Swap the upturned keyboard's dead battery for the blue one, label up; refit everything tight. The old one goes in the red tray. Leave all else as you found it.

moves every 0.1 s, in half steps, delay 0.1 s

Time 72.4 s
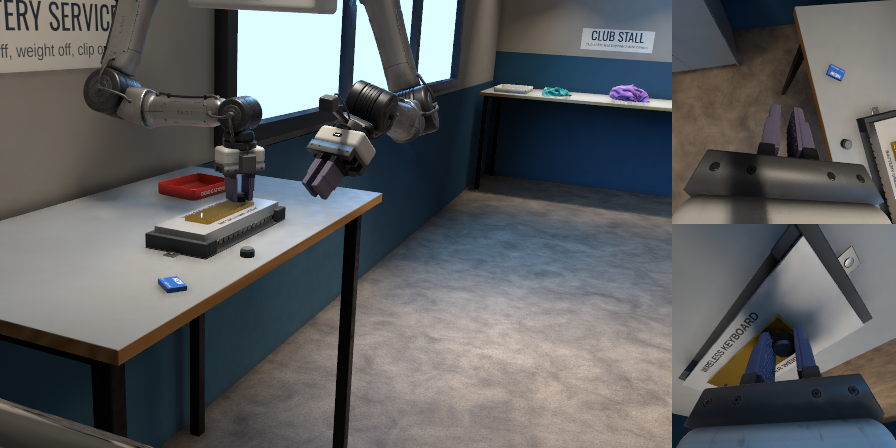C516 R453601629500600500579500562025e378552661 L494573534451571448427500569012e543551634

R501496498500380500500
R501496498500380500500e487458416
R501496498500380500500
R501496498500380500500
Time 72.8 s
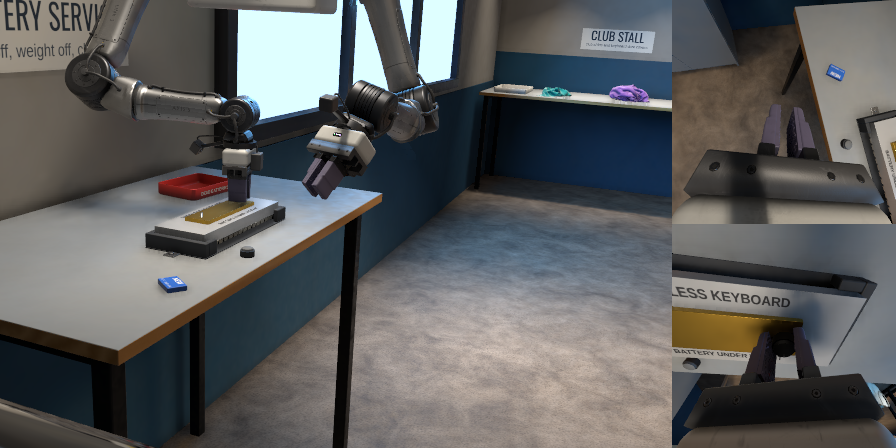C516 R453601629500600500501500600025e373544644 L494572534451571448427500569012e543551634

R501494498500378500500
R500494500500380500500
R500494500500380500500
R500494500500380500500e523442424
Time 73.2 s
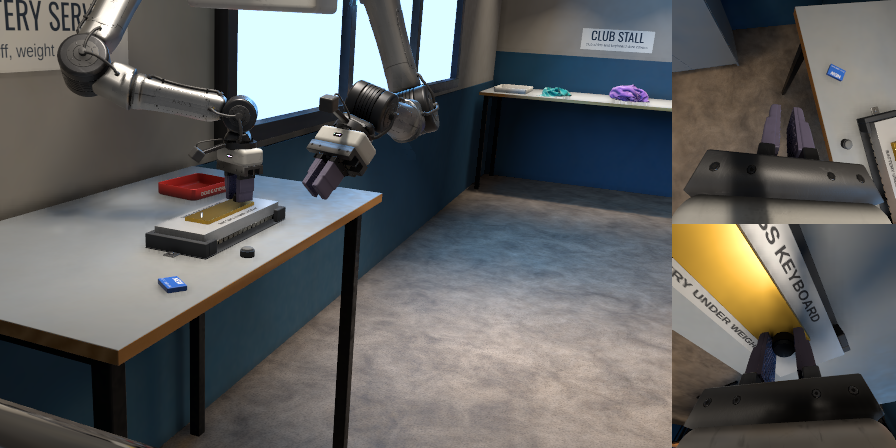C516 R453601629500600500422500562025e374534628 L494572534451571448427500569012e543551634

R500494500498380499500
R500494500498380499500
R500494500498380499500
R500494500498380499500
